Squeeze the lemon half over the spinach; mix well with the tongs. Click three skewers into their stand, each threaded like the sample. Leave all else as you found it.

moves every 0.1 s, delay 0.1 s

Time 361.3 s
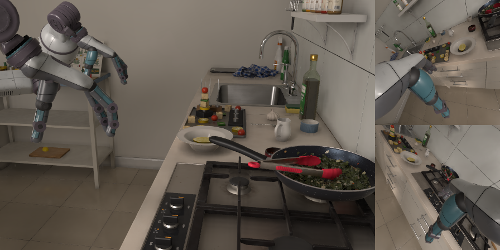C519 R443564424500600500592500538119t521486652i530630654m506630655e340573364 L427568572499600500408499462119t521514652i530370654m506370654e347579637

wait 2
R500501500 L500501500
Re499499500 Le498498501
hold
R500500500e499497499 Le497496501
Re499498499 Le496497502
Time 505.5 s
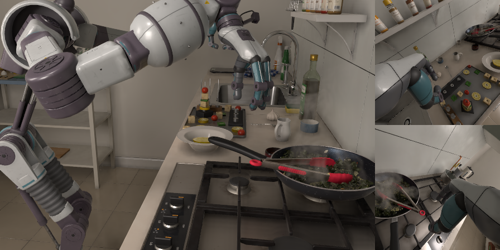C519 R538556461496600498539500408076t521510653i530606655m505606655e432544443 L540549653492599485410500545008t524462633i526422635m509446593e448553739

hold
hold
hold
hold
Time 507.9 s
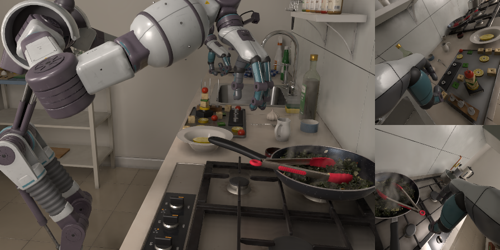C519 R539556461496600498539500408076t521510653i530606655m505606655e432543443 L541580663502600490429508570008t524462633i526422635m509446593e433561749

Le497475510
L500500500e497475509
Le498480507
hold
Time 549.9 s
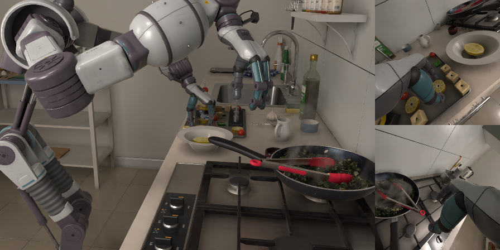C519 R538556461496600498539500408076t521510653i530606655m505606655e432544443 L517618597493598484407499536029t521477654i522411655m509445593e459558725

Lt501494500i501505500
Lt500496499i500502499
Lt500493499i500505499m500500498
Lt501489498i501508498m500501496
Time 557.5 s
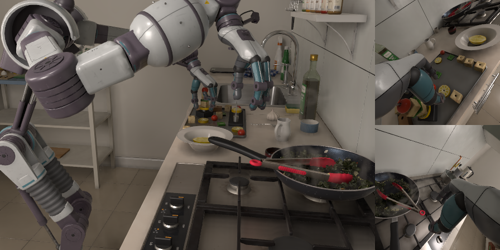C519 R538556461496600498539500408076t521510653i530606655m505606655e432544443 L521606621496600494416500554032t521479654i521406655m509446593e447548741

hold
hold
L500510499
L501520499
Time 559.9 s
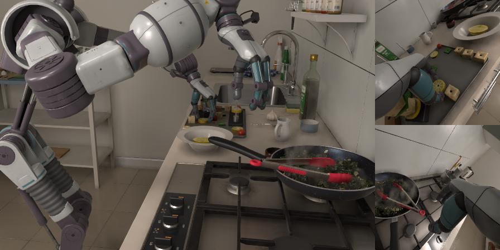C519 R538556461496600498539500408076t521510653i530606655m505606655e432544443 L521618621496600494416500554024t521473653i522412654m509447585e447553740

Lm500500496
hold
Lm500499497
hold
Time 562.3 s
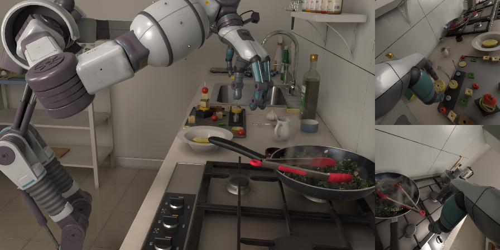C519 R538556461496600498539500408076t521510653i530606655m505606655e432544443 L559574648494600495436500577024t521473653i522412654m509445579e456535735

hold
hold
L500502500
L500505500
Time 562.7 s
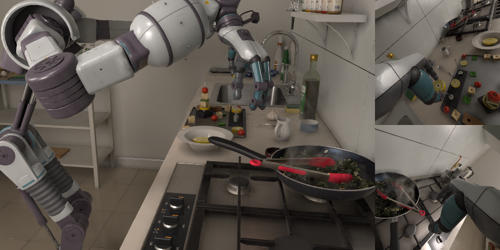C519 R538556461496600498539500408076t521510653i530606655m505606655e432544443 L560574649495600496437500577024t521473653i522412654m509445579e456535735

L500510500
L500513500
L500519500499500501500e499507500
L500524501498500502500e499510499
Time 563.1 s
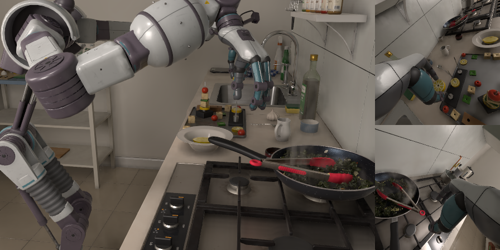C519 R538556461496600498539500408076t521510653i530606655m505606655e432544443 L560578649495600496437500577024t521473653i522412654m509445579e456536735

L501532501496500505500e500516497
L502538501495500506500
L502545501496500505500
L502544501
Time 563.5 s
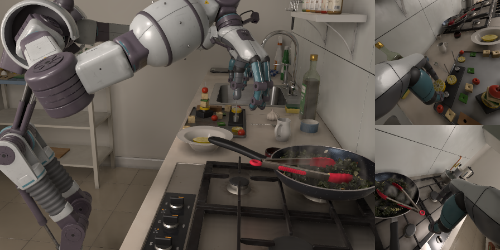C519 R538556461496600498539500408076t521510653i530606655m505606655e432544443 L560591649488599491437500577024t521473653i522412654m509445579e456543733

L500539500e498517497
L499531500t500493499i501507499e498512498
L499518500t500498500i500502500e499507499
L499509500t500501500i500499500
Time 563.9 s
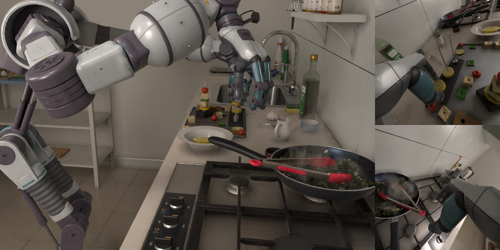C519 R538555461496600498539500408076t521510653i530606655m505606655e432543443 L560608649486598489437500577025t521473653i522412654m509445579e455552732

L501502500
Lt500501500i500499500
Lt500501500
Lt500503500i499497500
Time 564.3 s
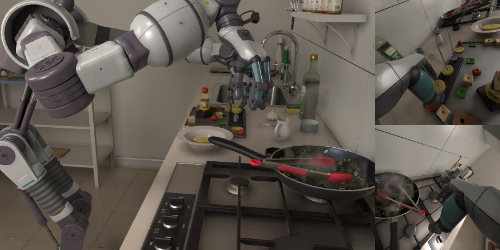C519 R538556461496600498539500408076t521510653i530606655m505606655e432543443 L560609649486598489437500577027t521475653i522410655m509445579e455552731

Lt500503500
L499500500500500500500m500500502
Li500498500m500501507
L500498500m500500507
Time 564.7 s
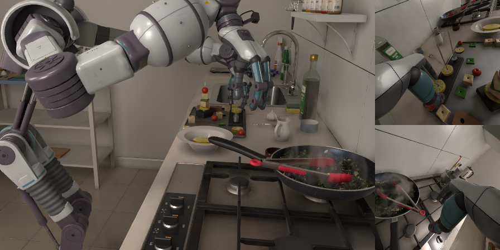C519 R538556461496600498539500408076t521510653i530606655m505606655e432543443 L560609649486598489437499577031t521477653i522407655m509445580e455552731

L500492500m500500508
L500481500m500500507
L500469500m500501506
L500458500e501480504
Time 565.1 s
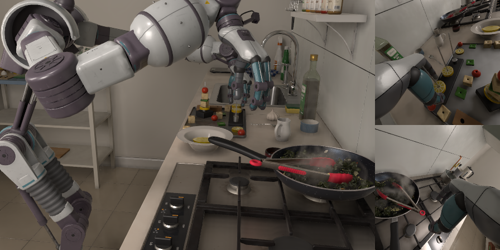C519 R539556461496600498539500408076t521510653i530606655m505606655e432543443 L560604649486598489437500577032t521478653i522406655m509445590e456549732

L499450499e502475504
L499447499500501500500e503474502
L497452498500503500500e504478500
L494463495500506500500t500497500i500503500e504485498
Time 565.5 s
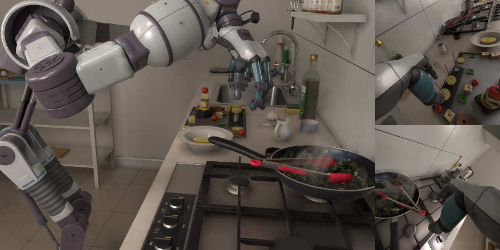C519 R538556461496600498539500408076t521510653i530606655m505606655e432544443 L560583649487599489437500578032t521478653i522406655m509446593e457539733

L490478491500510501500t500495500i500505500e505493495
L487490488500513501500i500505500e505498493
L483503485500517501500t500496500i500504500e506504492
L480509483500519500500i500503500
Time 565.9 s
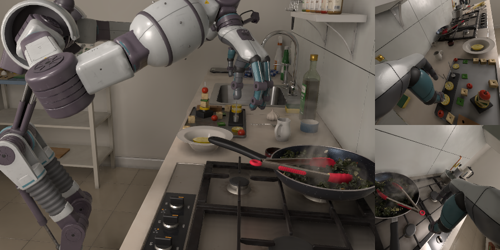C519 R538556461496600498539500408076t521510653i530606655m505606655e432544443 L556575645485599491448500585026t521474653i522410655m509446593e458537732

L480512483500519500500t500501500i500501500
L481511484500519501500t501500500i500501500
L482516485500517501500t500499500
L485524487500514501500
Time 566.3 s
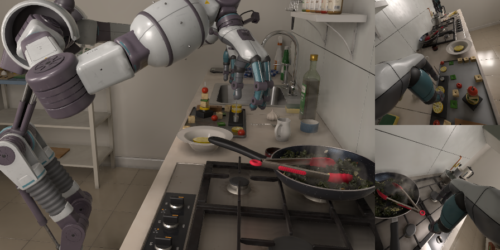C519 R538555461496600498539500408076t521510653i530606655m505606655e432544443 L547580638483599496476500597023t522473653i522412655m509446593e461542727

L490534491500510501500e503515492
L494540494500507501500e501516494
L497541498500503500500e498518497
L499536500e497517498
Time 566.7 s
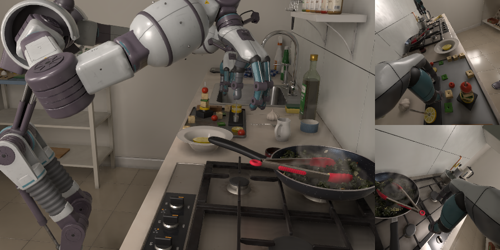C519 R538556461496600498539500408076t521510653i530606655m505606655e432544443 L543592634483598498489500599022t521471653i522413655m509446593e462547725

L500525500e498511499
L500514500
L500506500
hold
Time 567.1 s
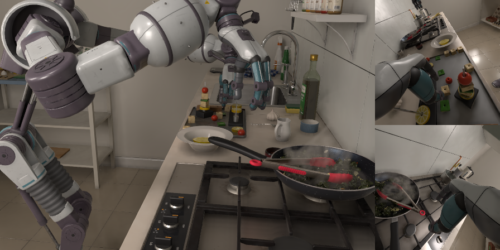C519 R538556461496600498539500408076t521510653i530606655m505606655e432544443 L542604634482598498490500599022t521471653i522413655m509446593e461553724

L500500500
hold
L498505500
L493515500
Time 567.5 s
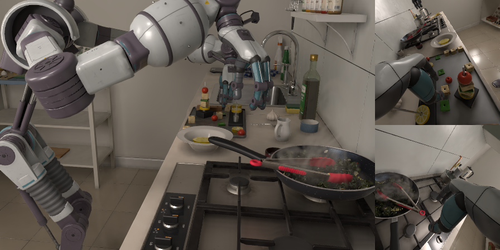C519 R538556461496600498539500408076t521510653i530606655m505606655e432544443 L542604634483598498490500599022t521471653i522413655m509446593e461553724

L491523500
L493525500
L497519500t500497500i500503500
L499512499t500495500i501505500
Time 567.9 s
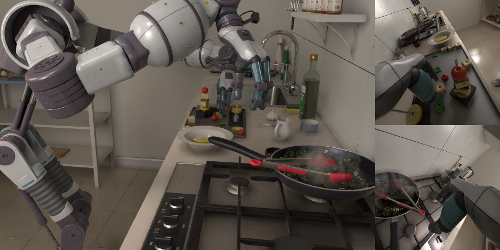C519 R538556461496600498539500408076t521510653i530606655m505606655e432544443 L540613634483598498490500599022t521471653i522413655m509446593e459558725

L500505499i501505500
Lt500496500i501505500
Lt500496500i500505500
Lt500496500i500505500
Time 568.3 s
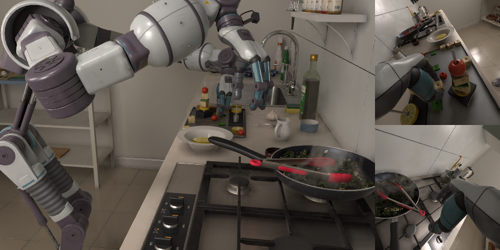C519 R538556461496600498539500408076t521510653i530606655m505606655e432544443 L539615634483598498490500599014t522467653i523418655m509446593e459559725

Lt500499499i500502499
Lt500495498i501505498m500500498
Lt500492498i501508498m500501496
L500497500t500491498i501508498
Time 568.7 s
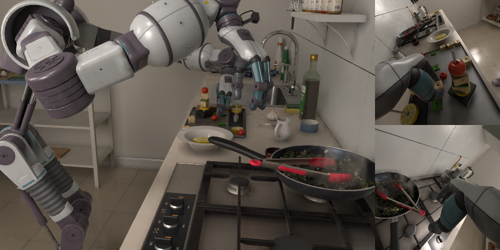C519 R538556461496600498539500408076t521510653i530606655m505606655e432544443 L539615634483598498490500599012t522466653i523420654m509446592e458559725

L500491500m500500496
L500481500t501491498i501509498m500500496e502488502
L500469500m500500496e503483503
L500458500m500500496e503479504
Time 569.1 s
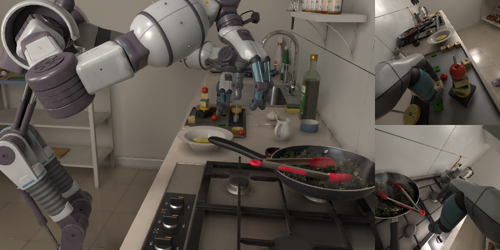C519 R539556461496600498539500408076t521510653i530606655m505606655e432544443 L539611634483598498490500599011t521465653i523421655m509446587e459557726

L500450500e504477503
L503445499m500500496e506475500
L510447499500498501500e509474495
L518454497500495501500e511477490
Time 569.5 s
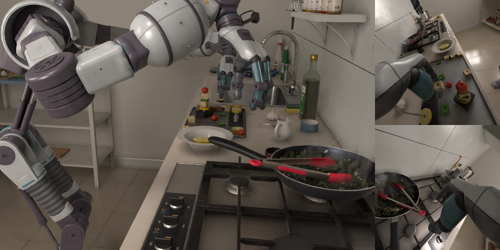C519 R538556461496600498539500408076t521510653i530606655m505606655e432544443 L540588634483599498489500599011t521465653i523421655m509446582e461544726

L528460495500493500500m500499498e514478485
L533469495500492500500
L532480495500492500500
L525489496500493500500m500498499
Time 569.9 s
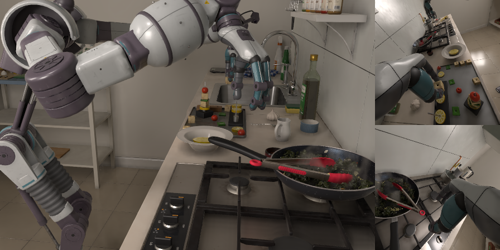C519 R538556461496600498539500408076t521510653i530606655m505606655e432544443 L550574632483598496481500598012t521465653i523421655m509446579e466538721

L515498498
L507502500500498499500
hold
hold
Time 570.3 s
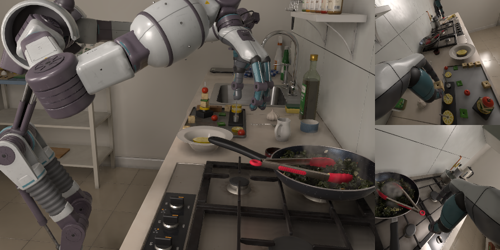C519 R539556461496600498539500408076t521510653i530606655m505606655e432544443 L558571631483598495474500597013t521465653i523421655m509444578e469536716

L500500500
hold
L500501499
L500504500
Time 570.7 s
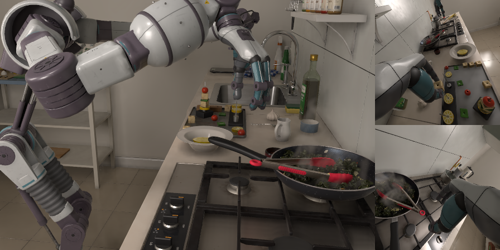C519 R538556461496600498539500408076t521510653i530606655m505606655e432544443 L558571631483598495474500596013t521465653i523421655m509444578e469536716

L500507500
L501512500
L500519500e499506501
L500530500
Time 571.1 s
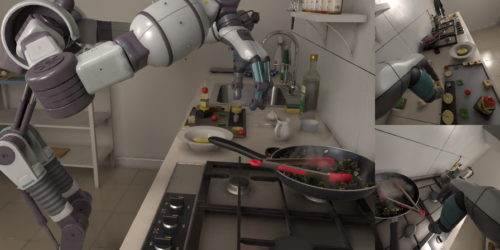C519 R538556461496600498539500408076t521510653i530606655m505606655e432544443 L558575631483598495474500596013t521465653i523421655m509444578e469539716

L500539500
L500547500
L500547500e497521499
L501541500e497516499
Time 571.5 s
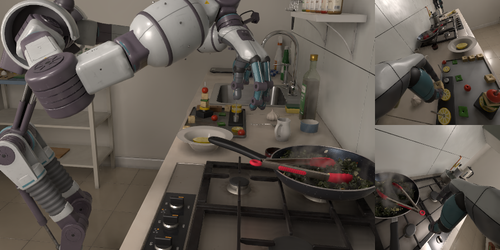C519 R538556461496600498539500408076t521510653i530606655m505606655e432544443 L558593631483598495474500597013t521465653i523421655m509444578e468548716

L500529500t501495499i501505499
L500517500t500499500i500501500
L500506500t500501500i500499500
L500501500
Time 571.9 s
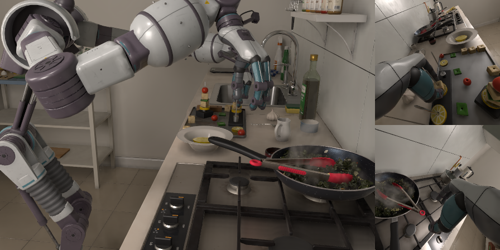C519 R538556461496600498539500408076t521510653i530606655m505606655e432544443 L558603631483598495474500597013t522465653i523420655m509444578e467551716

Lt500501500i500499500
Lt500501500i500499500
Lt500503500i500497500
hold
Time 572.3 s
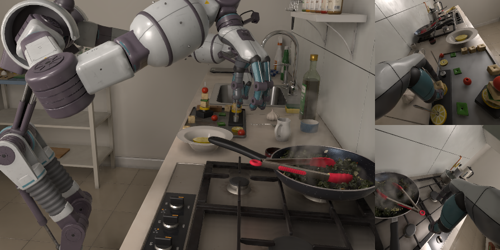C519 R538556461496600498539500408076t521510653i530606655m505606655e432544443 L558603631483598495474500597016t522467653i523418655m509444578e467551716

Lt500499500i500499500m500501504
L500495500t500501500i499497500m500502509
L500488500m500502509
L500476500m499501509
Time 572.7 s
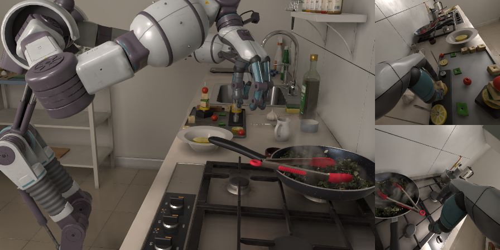C519 R538556461496600498539500408076t521510653i530606655m505606655e432544443 L558602631483598495474500597018t522469653i523415655m509446585e467551716

L500464500
L500453501e503475502
L499449501m500499502e503472502
L499454505500502499500e502476503
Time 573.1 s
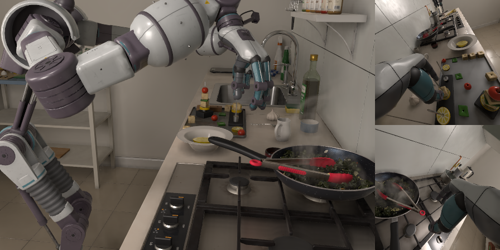C519 R539556461496600498539500408076t521510653i530606655m505606655e432543443 L558586632483599495474500596020t521470653i522413655m508446591e468541717

L497468510500505498500
L496485519500509495500
L495500527500513493500
L493514534500516493500
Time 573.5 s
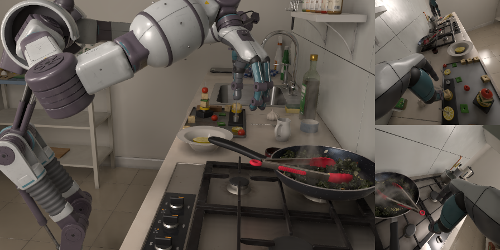C519 R538556461496600498539500408076t521510653i530606655m505606655e432544443 L557574635488599496481501598020t521470653i522413655m508446592e467538719

L492518536500517492500e488509516
L492520536501517491500e486508517
L492522536501517491500e486510516
L493525532500515492500e489512513
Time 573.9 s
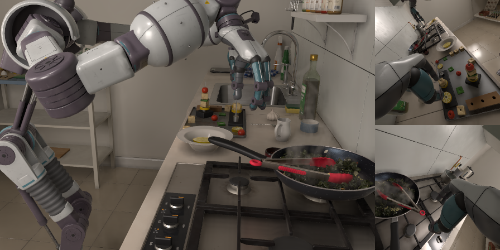C519 R538556461496600498539500408076t521510653i530606655m505606655e432543443 L554582652501600498508502600020t521470653i522413655m508445592e460543728

L494531527500513494500e489514511
L497534519501509496500e492514506
L498536512501505498500e494515502
L499531505500503499500e497513500
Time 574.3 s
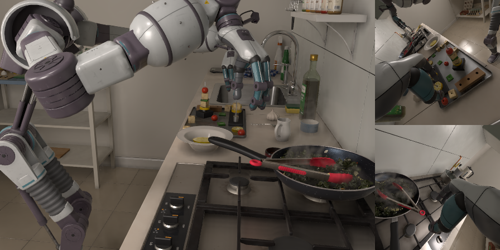C519 R538556461496600498539500408076t521510653i530606655m505606655e432543443 L552595663509600497525500597020t521470653i522413655m508446592e456550731

L500523502
L500512500
L500503500
hold
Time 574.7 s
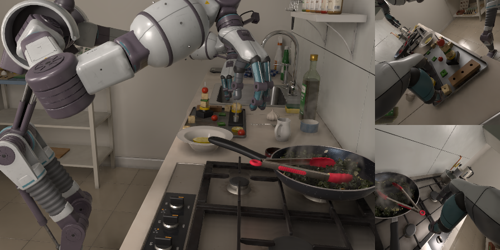C519 R539556461496600498539500408076t521510653i530606655m505606655e432544443 L552603663510599497526501596020t521470653i522413655m508446592e456552731

hold
L500511500
L500521500501500500500
L499526500
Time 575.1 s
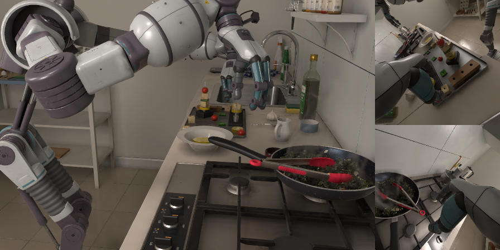C519 R538556461496600498539500408076t521510653i530606655m505606655e432544443 L552605663510599497526500596020t521470653i522413655m508446592e456553731

L500522500
L500515500
L500507500
L500501500
